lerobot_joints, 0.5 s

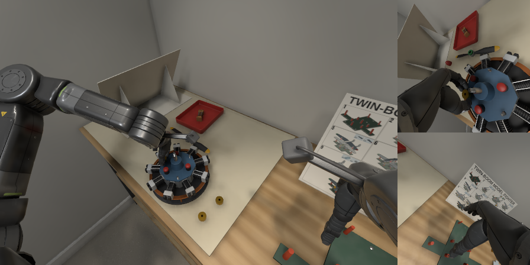R joints 113 49 -66 103 -103 98 -131, 528 -232 1074, 0 0 -100, 100 0 0, 96, tips 15 -12 123, 21 106 124, 4 106 125, -13 107 122, -28 104 102. L joints 138 36 -119 114 90 -95 106, 462 210 938, -21 8 -97, -75 -66 11, 26, tips 16 -26 125, 24 -66 125, 6 -67 125, -10 -40 62, -22 -40 55. Torso joints 179. Base. Camera 282 -162 1398, 51 53 -68, 67 -74 -8
{"right_j1.pos": 113.4, "right_j2.pos": 49.4, "right_j3.pos": -66.3, "right_j4.pos": 102.6, "right_j5.pos": -103.5, "right_j6.pos": 98.5, "right_j7.pos": -130.9, "right_grip.pos": 100, "right_thumb_x.pos": 14.9, "right_thumb_y.pos": -12.0, "right_thumb_z.pos": 123.1, "right_index_x.pos": 21.1, "right_index_y.pos": 105.6, "right_index_z.pos": 124.2, "right_middle_x.pos": 3.9, "right_middle_y.pos": 106.3, "right_middle_z.pos": 125.3, "right_ring_x.pos": -12.5, "right_ring_y.pos": 106.7, "right_ring_z.pos": 121.6, "right_little_x.pos": -28.1, "right_little_y.pos": 104.4, "right_little_z.pos": 102.2, "left_j1.pos": 137.9, "left_j2.pos": 35.7, "left_j3.pos": -118.9, "left_j4.pos": 113.8, "left_j5.pos": 90.5, "left_j6.pos": -94.7, "left_j7.pos": 105.9, "left_grip.pos": 27, "left_thumb_x.pos": 15.9, "left_thumb_y.pos": -25.6, "left_thumb_z.pos": 124.6, "left_index_x.pos": 23.8, "left_index_y.pos": -66.2, "left_index_z.pos": 125.3, "left_middle_x.pos": 6.3, "left_middle_y.pos": -66.9, "left_middle_z.pos": 125.3, "left_ring_x.pos": -10.0, "left_ring_y.pos": -39.7, "left_ring_z.pos": 61.7, "left_little_x.pos": -21.6, "left_little_y.pos": -40.1, "left_little_z.pos": 55.3, "t1.pos": 178.9, "forward.pos": 0.0, "left.pos": 0.0, "turn_left.pos": 0.0}

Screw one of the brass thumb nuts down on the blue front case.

{"right_j1.pos": 113.4, "right_j2.pos": 49.5, "right_j3.pos": -66.3, "right_j4.pos": 102.7, "right_j5.pos": -103.4, "right_j6.pos": 98.5, "right_j7.pos": -130.8, "right_grip.pos": 100, "right_thumb_x.pos": 14.9, "right_thumb_y.pos": -12.0, "right_thumb_z.pos": 123.1, "right_index_x.pos": 21.1, "right_index_y.pos": 105.6, "right_index_z.pos": 124.2, "right_middle_x.pos": 3.9, "right_middle_y.pos": 106.3, "right_middle_z.pos": 125.3, "right_ring_x.pos": -12.6, "right_ring_y.pos": 106.7, "right_ring_z.pos": 121.6, "right_little_x.pos": -28.2, "right_little_y.pos": 104.3, "right_little_z.pos": 102.2, "left_j1.pos": 134.4, "left_j2.pos": 27.7, "left_j3.pos": -122.7, "left_j4.pos": 93.7, "left_j5.pos": 115.3, "left_j6.pos": -107.7, "left_j7.pos": 148.9, "left_grip.pos": 5, "left_thumb_x.pos": 15.7, "left_thumb_y.pos": -32.5, "left_thumb_z.pos": 123.8, "left_index_x.pos": 23.9, "left_index_y.pos": -61.3, "left_index_z.pos": 125.4, "left_middle_x.pos": 6.3, "left_middle_y.pos": -61.9, "left_middle_z.pos": 125.3, "left_ring_x.pos": -10.0, "left_ring_y.pos": -39.7, "left_ring_z.pos": 65.6, "left_little_x.pos": -20.7, "left_little_y.pos": -39.1, "left_little_z.pos": 59.3, "t1.pos": 179.0, "forward.pos": 0.0, "left.pos": 0.0, "turn_left.pos": 0.0}
